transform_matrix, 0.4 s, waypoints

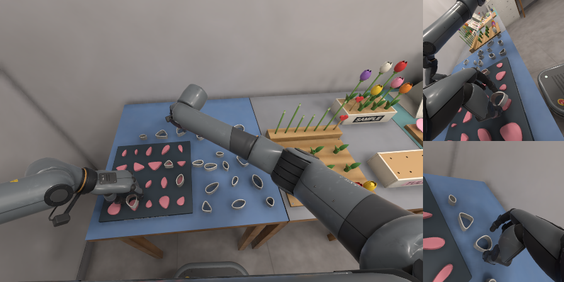R 658 109 51, -1 0 -100, 85 52 -1, 30, tips 17 14 123, 26 78 125, 6 44 75, -13 40 66. L 349 240 56, 1 -1 -100, -36 93 -1, 17, tips 17 -24 124, 26 -70 124, 6 -44 68, -13 -42 60. Base. Head -2 52. Camera 125 -2 617, 61 -2 -79, -3 -100 0
right matrix: -0.521 0.853 -0.009 0.658 0.853 0.521 0.002 0.109 0.006 -0.006 -1.000 0.051; gripper: 0.030; thumb: 0.017 0.014 0.123; index: 0.026 0.078 0.125; middle: 0.006 0.044 0.075; ring: -0.013 0.040 0.066
left matrix: -0.933 -0.359 0.014 0.349 -0.359 0.933 -0.007 0.240 -0.010 -0.012 -1.000 0.056; gripper: 0.017; thumb: 0.017 -0.024 0.124; index: 0.026 -0.070 0.124; middle: 0.006 -0.044 0.068; ring: -0.013 -0.042 0.060
base: 0.000 0.000 0.000
head: -0.030 0.909

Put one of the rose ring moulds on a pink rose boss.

right matrix: -0.521 0.853 -0.009 0.661 0.853 0.521 0.002 0.109 0.006 -0.006 -1.000 0.028; ring: -0.013 0.040 0.067
left matrix: -0.927 -0.375 -0.003 0.347 -0.375 0.927 0.010 0.243 -0.001 0.011 -1.000 0.045; gripper: 0.001; thumb: 0.018 -0.027 0.123; index: 0.026 -0.067 0.124; middle: 0.006 -0.044 0.067; ring: -0.013 -0.042 0.061
head: -0.033 0.908
